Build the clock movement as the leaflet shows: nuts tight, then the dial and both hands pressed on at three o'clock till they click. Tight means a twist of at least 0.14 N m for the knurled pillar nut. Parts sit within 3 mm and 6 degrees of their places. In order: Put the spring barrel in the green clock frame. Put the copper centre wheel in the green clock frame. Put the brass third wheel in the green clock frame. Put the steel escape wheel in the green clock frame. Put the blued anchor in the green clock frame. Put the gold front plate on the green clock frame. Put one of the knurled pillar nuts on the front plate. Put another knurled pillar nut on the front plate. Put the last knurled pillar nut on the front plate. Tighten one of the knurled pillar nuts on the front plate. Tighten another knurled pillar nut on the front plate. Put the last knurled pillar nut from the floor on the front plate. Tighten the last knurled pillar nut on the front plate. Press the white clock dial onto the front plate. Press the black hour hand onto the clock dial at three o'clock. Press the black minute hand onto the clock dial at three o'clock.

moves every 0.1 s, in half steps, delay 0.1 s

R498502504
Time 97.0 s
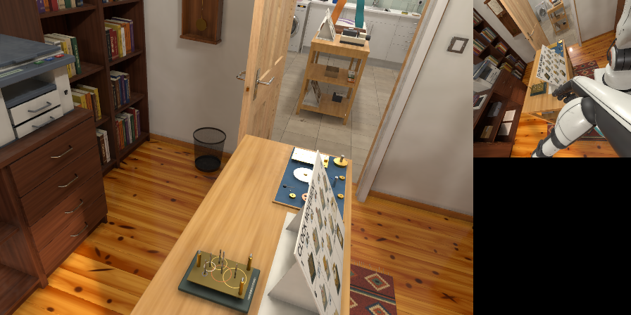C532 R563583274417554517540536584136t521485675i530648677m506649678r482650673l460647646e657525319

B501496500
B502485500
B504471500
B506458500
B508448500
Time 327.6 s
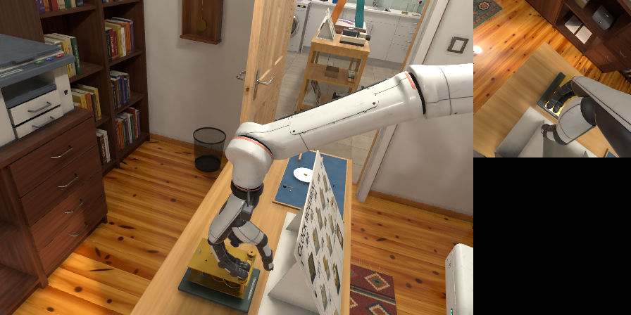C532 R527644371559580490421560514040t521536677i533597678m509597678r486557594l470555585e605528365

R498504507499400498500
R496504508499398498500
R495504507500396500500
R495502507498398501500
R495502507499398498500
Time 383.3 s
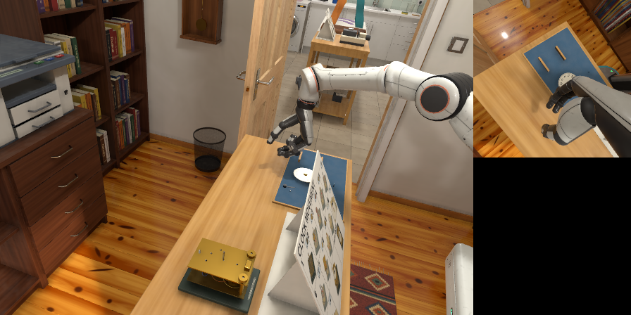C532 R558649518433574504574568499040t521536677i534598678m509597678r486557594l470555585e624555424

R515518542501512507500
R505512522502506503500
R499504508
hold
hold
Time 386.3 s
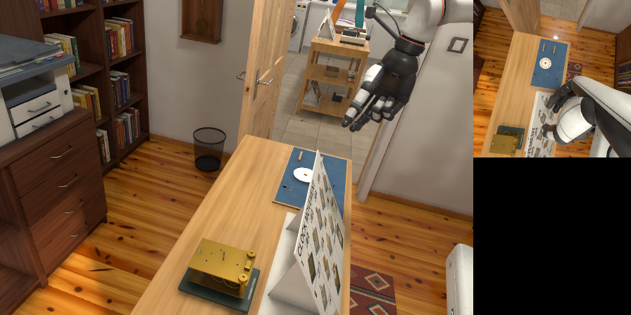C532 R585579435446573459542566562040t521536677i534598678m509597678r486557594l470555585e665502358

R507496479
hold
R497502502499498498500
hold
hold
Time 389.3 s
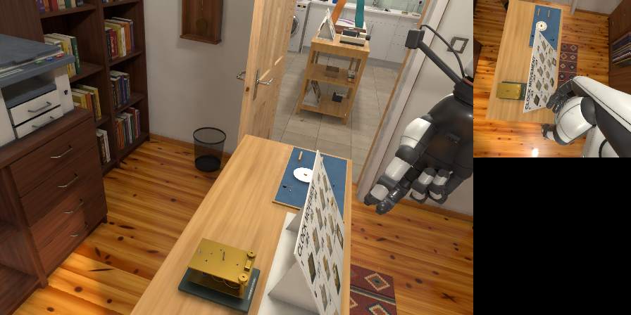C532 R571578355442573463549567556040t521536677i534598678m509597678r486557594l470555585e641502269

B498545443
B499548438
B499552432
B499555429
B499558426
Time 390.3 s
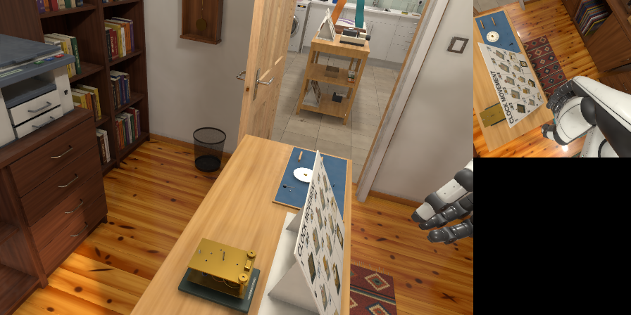C532 R587578342432573498571567523040t521536677i534598678m509597678r486557594l470555585e604502232

B500563418
B499563420
B499562422
B499560424
B499556427
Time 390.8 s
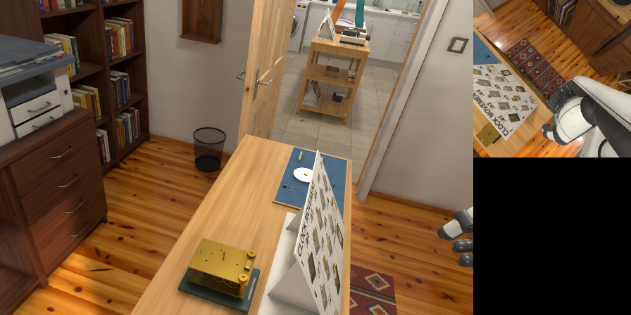C532 R593578331434573520574567500040t521536677i534598678m509597678r486557594l470555585e575502222

B499553431
B499550436
B499546442
B498542446
B498537452
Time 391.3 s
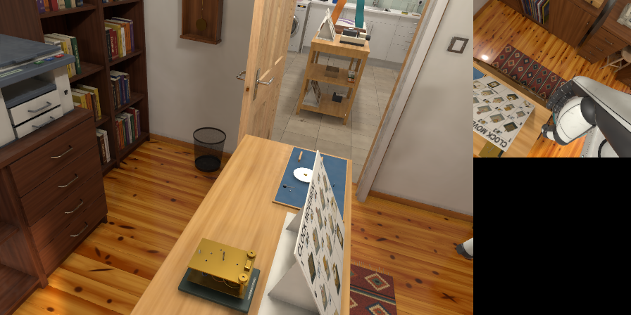C532 R595578322441573535572567481040t521536677i534598678m509597678r486557594l470555585e550502220

B499532459
B499527465
B499522471
B499517479
B499510487
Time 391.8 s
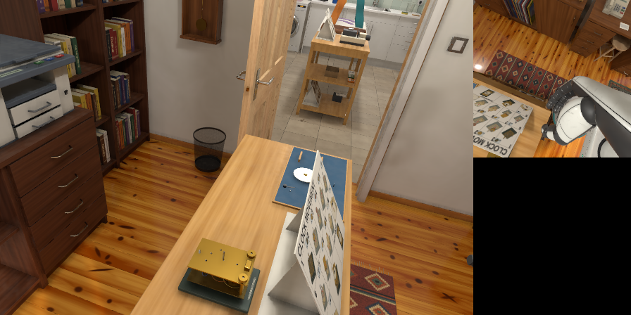C532 R595578317447573543569567472040t521536677i534598678m509597678r486557594l470555585e534502221

B499505494
B499504499
B500509500
B500516500
B500524500
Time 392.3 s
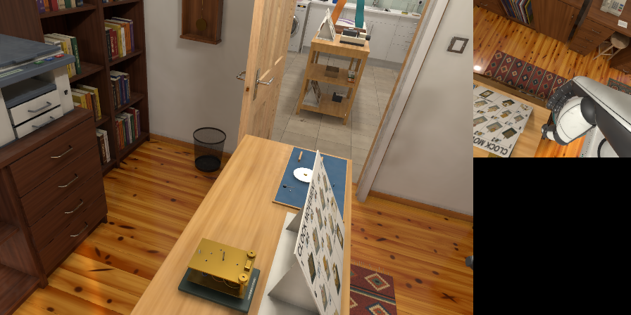C532 R593578317447573544568567470040t521536677i534598678m509597678r486557594l470555585e530502222

B500532500
B500539499
B500546499
B500552500
B500556500
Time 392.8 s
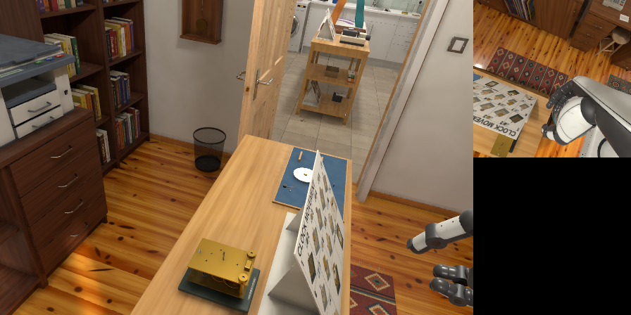C532 R574578324447573544568567470040t521536677i534598678m509597678r486557594l470555585e512502228

B500560499
B500564499
B500566499
B500568499
B500571499
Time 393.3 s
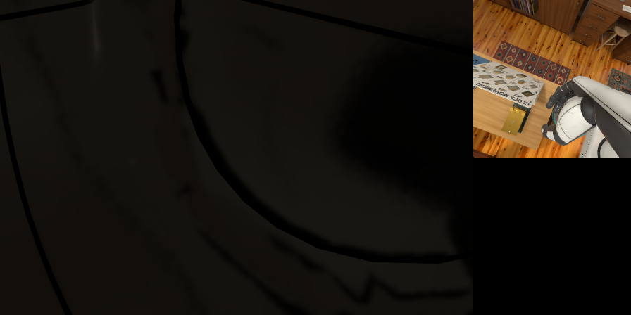C532 R541578335448573544568567470040t521536677i534598678m509597678r486557594l470555585e480502239

B500571499
B500570499
B500568499
B500566499
B500563500
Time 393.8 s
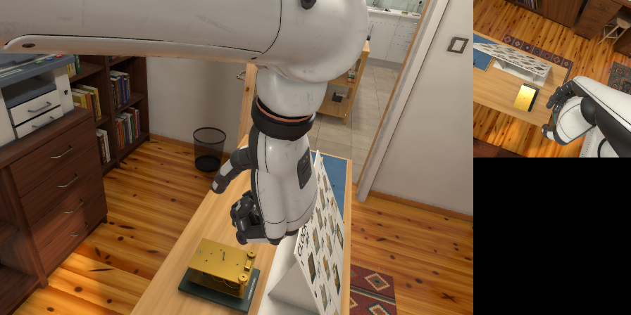C532 R505578347448573544568567470040t521536677i534598678m509597678r486557594l470555585e443502252

B500559500
B500554499
B500550499
B500543500
B500537500
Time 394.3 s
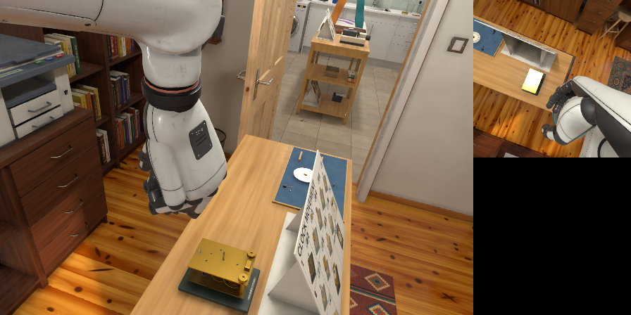C532 R476578357448573544568567469040t521536677i534598678m509597678r486557594l470555585e413502262

B500530499
B500522499
B500515500
B500508500
B502505500
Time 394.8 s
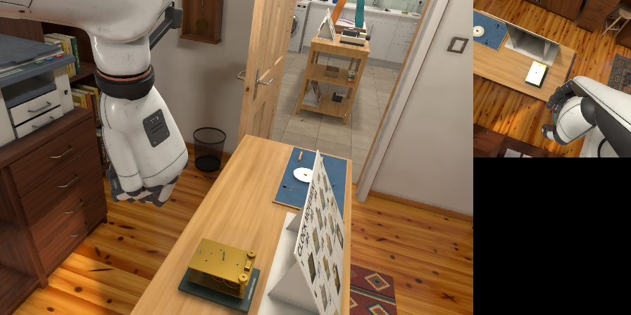C532 R463578361448573544568567469040t521536677i534598678m509597678r486557594l470555585e399502267

B507508500
B513516500
B519525500
B525533500
B531540502
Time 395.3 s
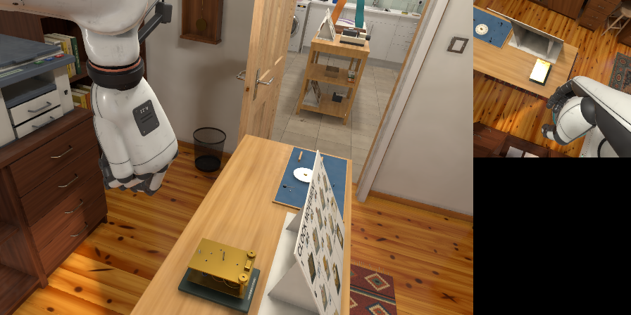C532 R457577369448573545568567470040t521536677i534598678m509597678r486557594l470555585e394502274

B536545502
B539549500
B539551500
B539552500
B539553500
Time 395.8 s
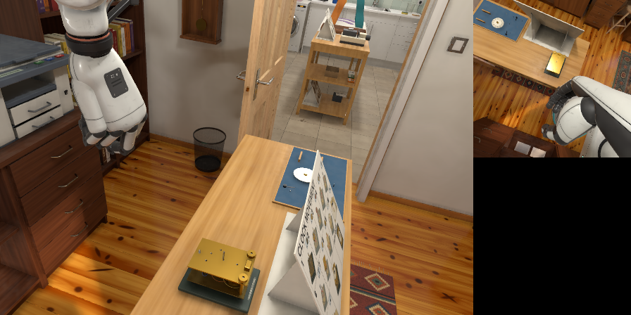C532 R439578398448573544568567470040t521536677i534598678m509597678r486557594l470555585e378502302

B538551500
B536549500
B533544500
B529538500
B525532500
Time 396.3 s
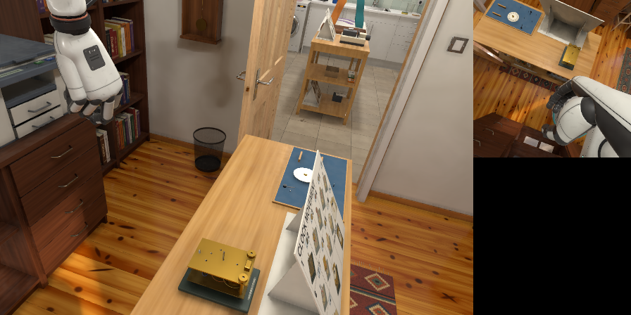C532 R421578426448573544568567469040t521536677i534598678m509597678r486557594l470555585e359502330

B519525500
B512517500
B506509500
hold
hold
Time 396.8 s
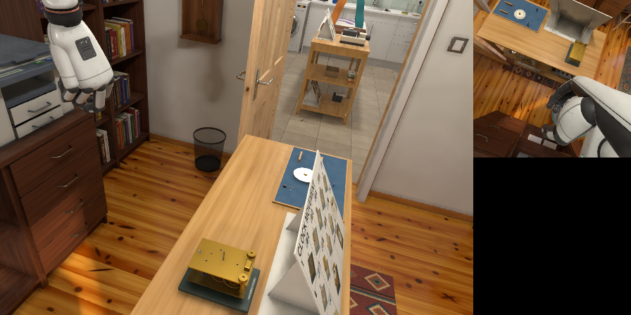C532 R414578437448573544568567469040t521536677i534598678m509597678r486557594l470555585e349502342

hold
hold
hold
B501500500
B505500500
B510500500
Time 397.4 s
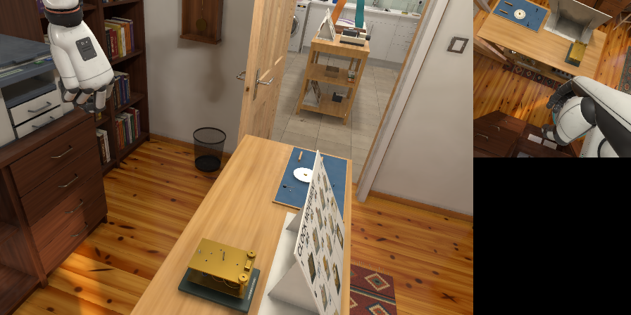C532 R414578436448573544568567470040t521536677i534598678m509597678r486557594l470555585e349502342

B515500500
B519500501
B524500501
B529501501
B533501501
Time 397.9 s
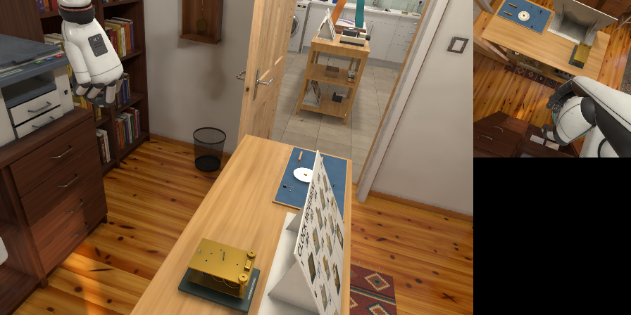C532 R417578446448573544568567470040t521536677i534598678m509597678r486557594l470555585e352502350

B537501501
B542500501
B546500501
B549501501
B552501501
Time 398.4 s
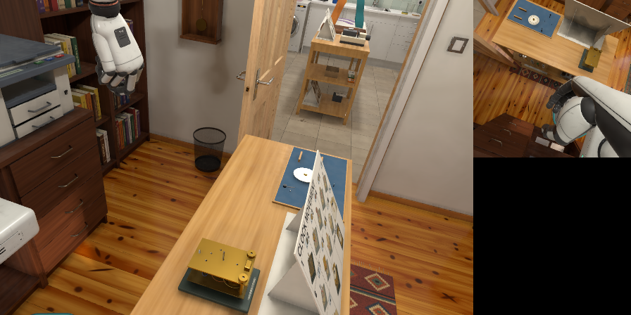C532 R424578468448573544568567470040t521536677i534598678m509597678r486557594l470555585e359502371

B556501501
B559501502
B562501502
B563500502
B567501502
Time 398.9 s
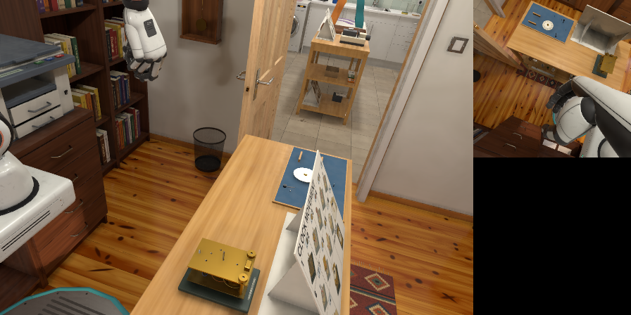C532 R433578499447573544568567470040t521536677i534598678m509597678r486557594l470555585e368502401

B569501501
B570501501
B571501502
B572501502
B573501502
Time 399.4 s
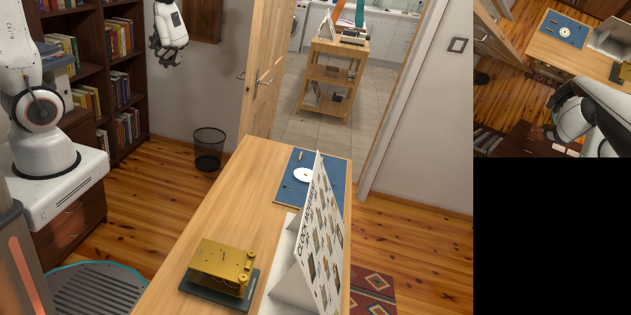C532 R444578537447573543568567471040t521536677i534598678m509597678r486557594l470555585e380502438

B574501502
B574501502
B573501502
B573501502
B572501502
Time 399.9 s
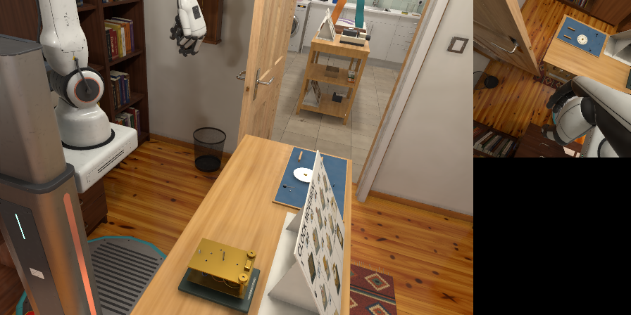C532 R455578576447573543569567471040t521536677i534598678m509597678r486557594l470555585e392502476

B572501502
B569501502
B567501501
B565501501
B563501502
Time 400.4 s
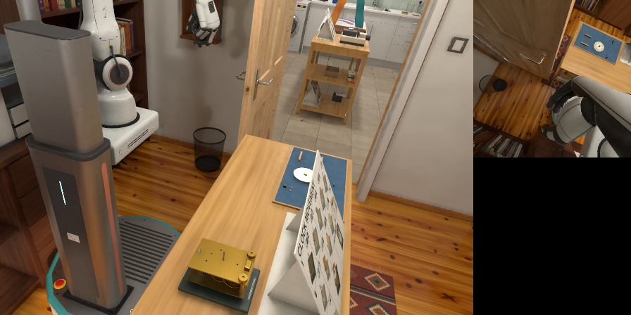C532 R466578614446573543569567472040t521536677i534598678m509597678r486557594l470555585e403502514

B560501502
B558501501
B554501501
B551501502
B547500502
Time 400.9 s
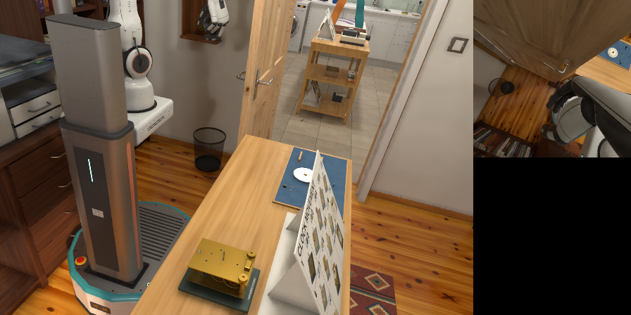C532 R474578645446573542569567472040t521536677i534598678m509597678r486557594l470555585e413502545

B543500501
B539500501
B534501501
B531501500
B526500500
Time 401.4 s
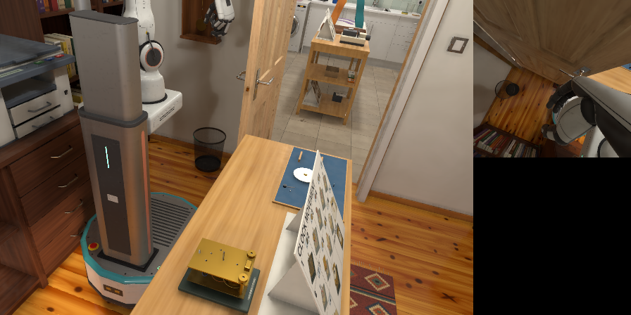C532 R480578666446573542569567473040t521536677i534598678m509597678r486557594l470555585e419502567

B521500501
B516500501
B512500500
B507500500
B503500501
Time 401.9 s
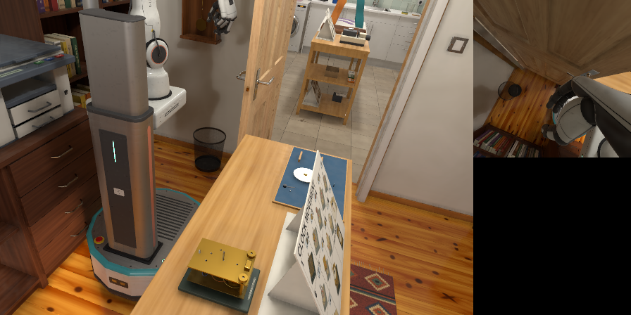C532 R483578675446573542569567473040t521536677i534598678m509597678r486557594l470555585e422502578

B506500505
B515500511
B526499519
B535499526
B543499531
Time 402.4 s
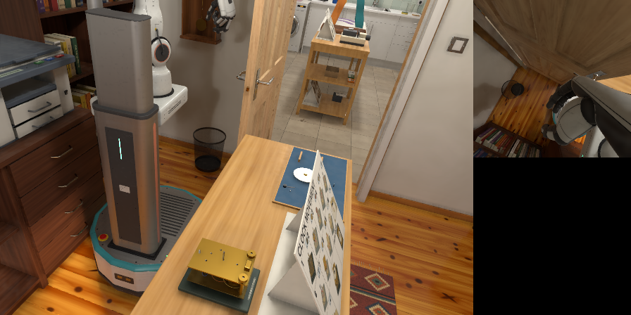C532 R480578686444573540570567476040t521536677i534598678m509597678r486557594l470555585e424502584

B550500537
B556500542
B561500546
B565500548
B566500549
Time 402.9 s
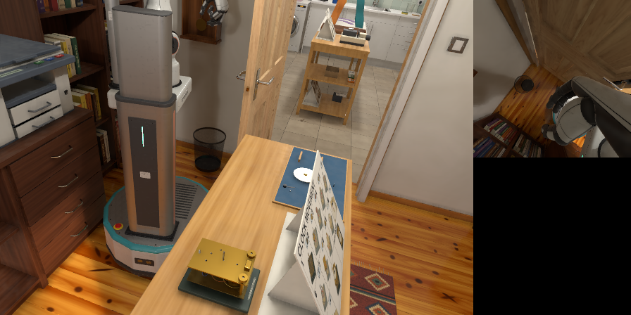C532 R469578723439573530573567487040t521536677i534598678m509597678r486557594l470555585e428502612

B568500551
B567500550
B565500548
B560500545
B555500542
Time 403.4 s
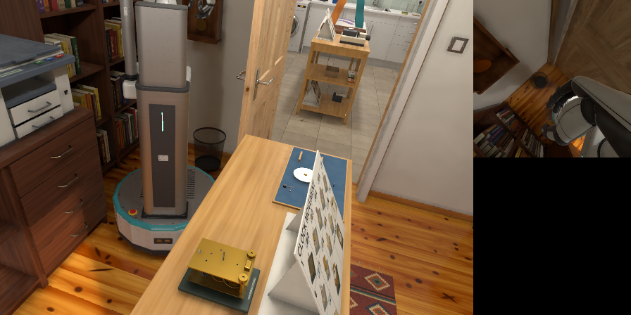C532 R447578765434573518574567501040t521536677i534598678m509597678r486557594l470555585e428502649

B549499537
B542499532
B533499525
B524499518
B515500511
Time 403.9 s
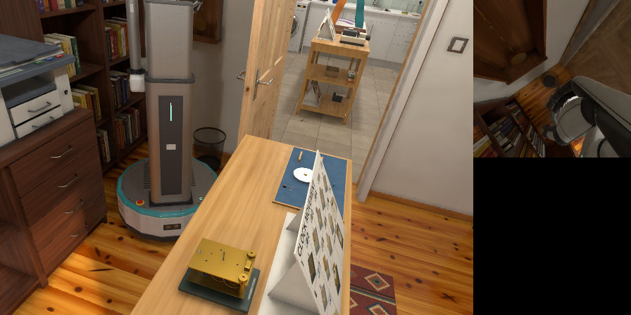C532 R429578790432573510574567510040t521536677i534598678m509597678r486557594l470555585e424502674

hold
hold
hold
hold
hold
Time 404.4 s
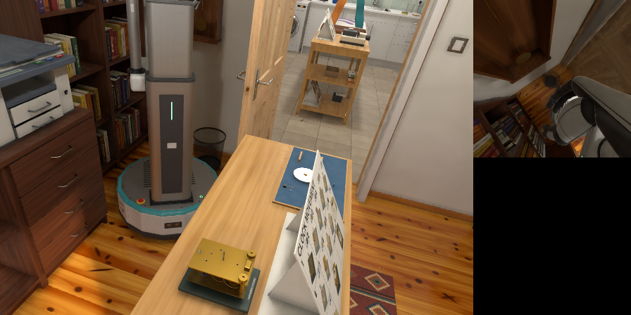C532 R427578791432573509574567511040t521536677i534598678m509597678r486557594l470555585e423502677

hold
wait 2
R500506500e500506500
R500514500e500514500
R500520497e500522500
R500524497e500526500
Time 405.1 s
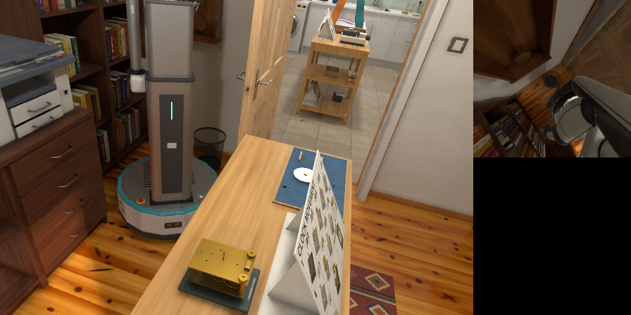C532 R427580792432573509573567511040t521536677i534598678m509597678r486557594l470555585e423503677

R500530500e500532500
R500536500e500538500
R500542500e500540500
R502548499e500540500
R502546499e500540500
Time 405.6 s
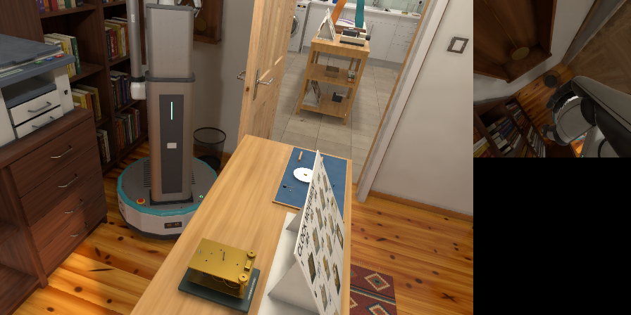C532 R427591792432573509573567511040t521536677i534598678m509597678r486557594l470555585e423512677

R500542500e500540500
R500538500e500540500
R500538500e500540500
R502538499e500540500
R500540497e500540500
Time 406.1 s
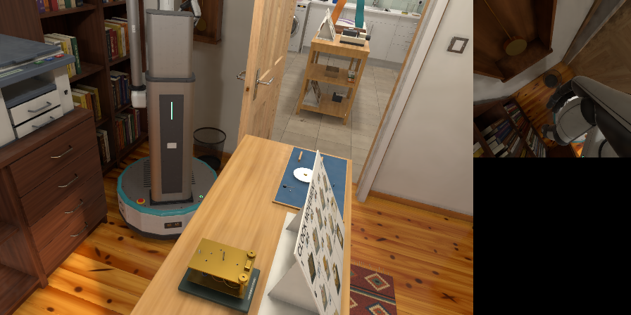C532 R427603792432573509573567511040t521536677i534598678m509597678r486557594l470555585e423524677

R500540497e500540500
R500538500e500540500
R500538500e500540500
R500538500e500540500
R500536500e500540500
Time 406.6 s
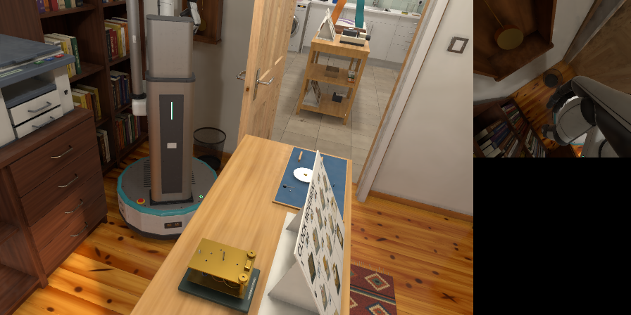C532 R427614792432573509573567511040t521536677i534598678m509597678r486557594l470555585e423535677

R502540499e500540500
R500542497e500540500
R499538498e500540500
R500536500e500540500
R500538500e500540500
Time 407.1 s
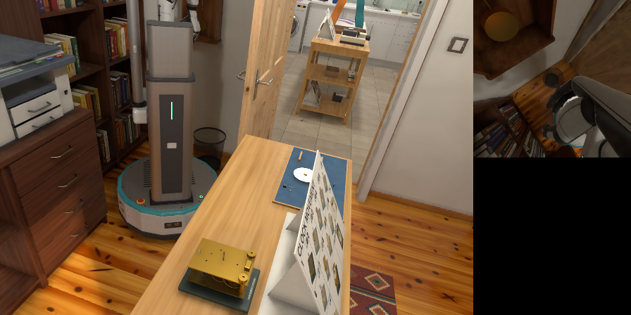C532 R427625791432573509573567511040t521536677i534598678m509597678r486557594l470555585e423546677

R500542500e500540500
R502540499e500540500
R502540499e500540500
R500536500e500540500
R500536500e500540500
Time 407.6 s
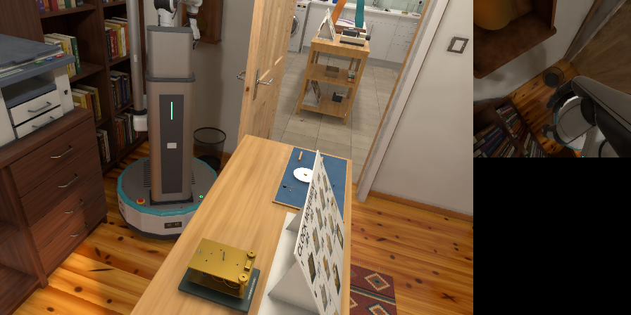C532 R427636792432573509573567511040t521536677i534598678m509597678r486557594l470555585e423557677

R499540498e500540500
R500540497e500540500
R502538499e500540500
R500538500e500540500
R500540500e500540500
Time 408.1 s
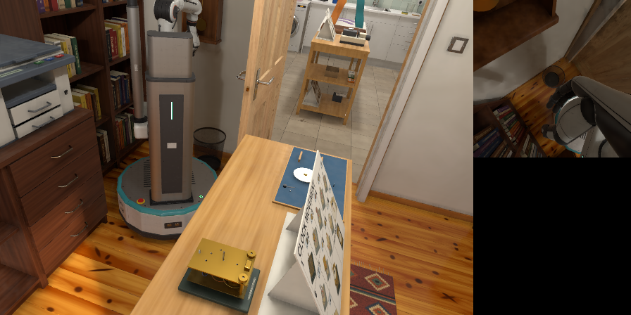C532 R427647791432573509573567511040t521536677i534598678m509597678r486557594l470555585e423568677

R500540500e500540500
R502540499e500540500
R500538500e500540500
R500536500e500540500
R499538498e500540500
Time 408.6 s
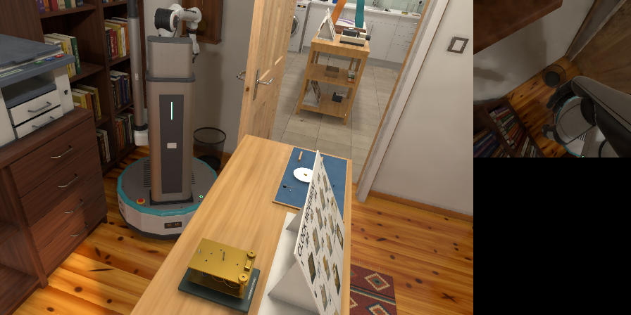C532 R427658792432573509573567511040t521536677i534598678m509597678r486557594l470555585e423579677

R500538497e500540500
R502538499e500540500
R500542500e500540500
R500540500e500540500
R500538500e500540500
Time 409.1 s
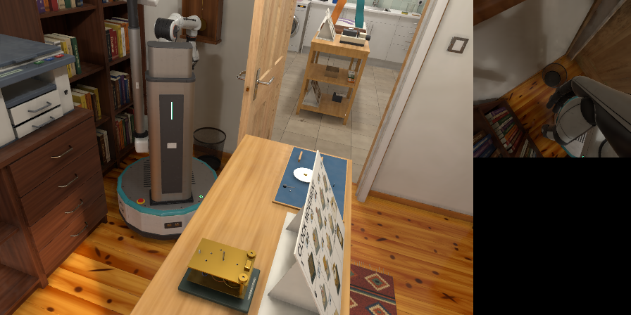C532 R427670791432573509573567511040t521536677i534598678m509597678r486557594l470555585e423590677

R500532500e500540500
R500526500e500540500
R502522499e500532500
R500516497e500518500
R499508498e500506500
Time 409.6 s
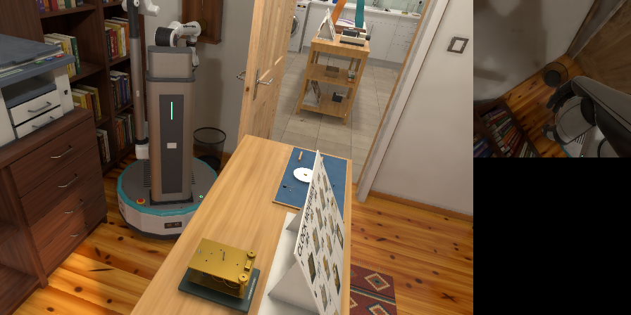C532 R427677792432573509574567511040t521536677i534598678m509597678r486557594l470555585e423601677

hold
hold
R490510490497492500500
R475520479496480498500
R459532468493470495500
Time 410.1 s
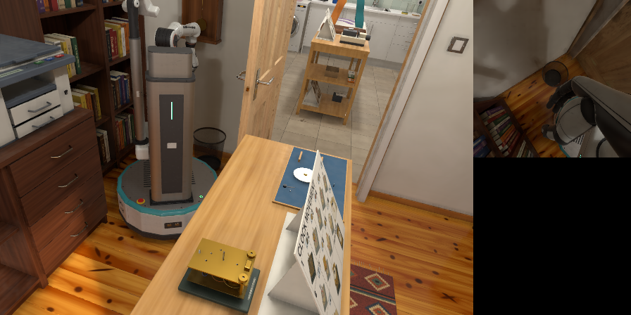C532 R425680790432573505573567514040t521536677i534598678m509597678r486557594l470555585e423602677

R448542460492462493500
R440548453491456495500
R437548450491454492500
R439550452493454491500
R436550452493454491500
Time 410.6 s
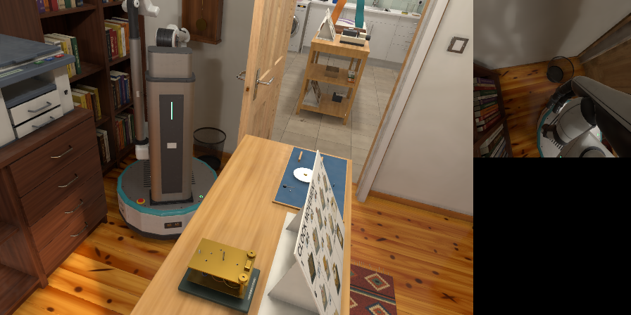C532 R410692776442577474568564536040t521536677i534598678m509597678r486557594l470555585e424602676

R434550450493454491500
R436550449494454492500
R436552449495456491500
R434552450497456490500
R433552448498456491500
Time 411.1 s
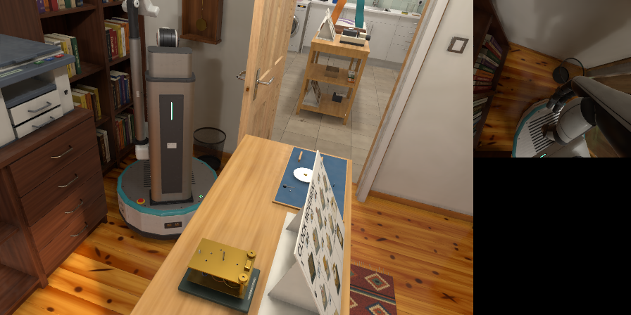C532 R394707761468579448552561560040t521536677i534598678m509597678r486557594l470555585e425602677

R435552447498456491500
R434554446500456490500
R432554444501454492500
R432556444501456492500
R432556444504456492500
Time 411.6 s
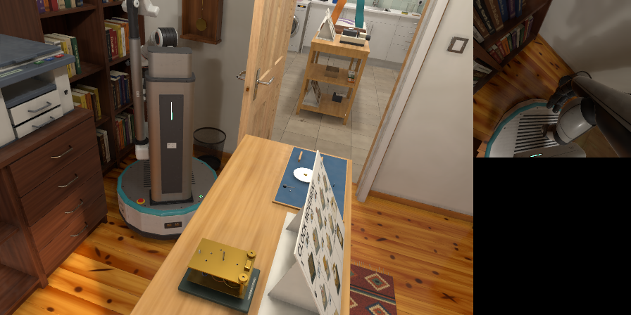C532 R377722746503580440528557578040t521536677i534598678m509597678r486557594l470555585e423602682

R434556443504456492500
R435556442503458495500
R435558442503458495500
R434560440505456493500
R436562439506456495500
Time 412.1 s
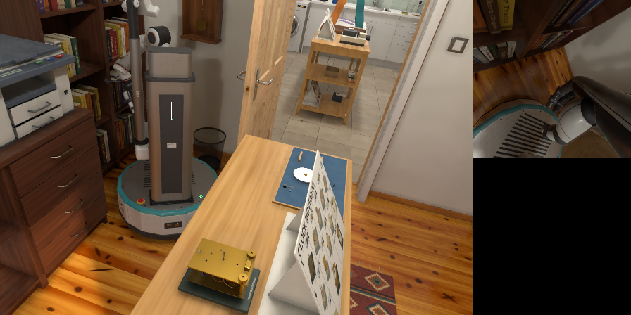C532 R361738731536580452497553585040t521536677i534598678m509597678r486557594l470555585e412603689

R437564437507456497500
R437566437507456497500
R437568437507456497500
R441570439509458498500
R441574439507458499500
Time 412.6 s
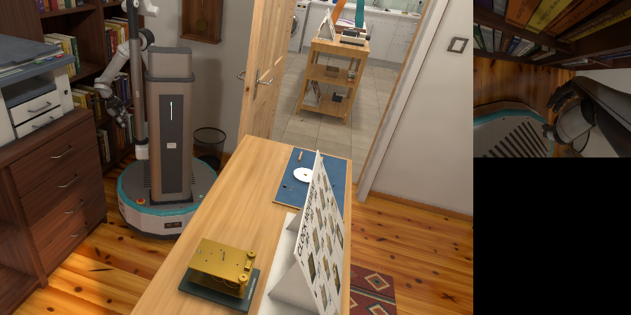C532 R345756716558579479464548580040t521536677i534598678m509597678r486557594l470555585e391609690

R444576440507460499500
R447580443508462501500
R456582451507466502500
R463580460505470503500
R477568475502482503500
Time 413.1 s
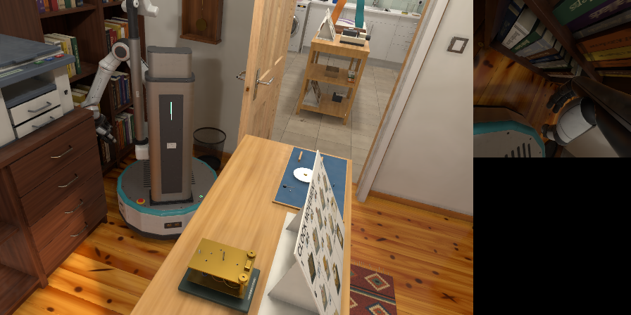C532 R331777702563577509438544565040t521536677i534598678m509597678r486557594l470555585e368621681

R487550487501492504500
R495526497
hold
hold
hold
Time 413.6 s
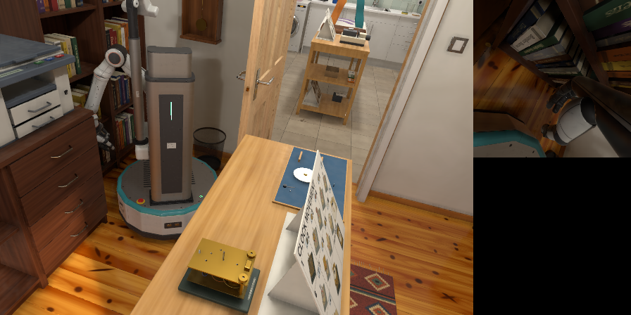C532 R328786700562577514433542561040t521536677i534598678m509597678r486557594l470555585e360629677

hold
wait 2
R500496500
R499496498
hold
R502498499
